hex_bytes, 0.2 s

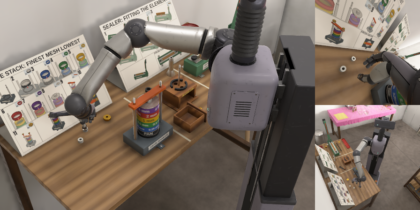R -249 966 1013, 2 100 0, 11 0 99, 28, tips 13 19 104, 20 60 106, 6 59 106, -8 34 56. Base. Camera 1054, 0 65 76, 100 -1 0

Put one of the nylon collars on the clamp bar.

8B77F09037F98065AFA58800800800800800800800800800800800800800800800
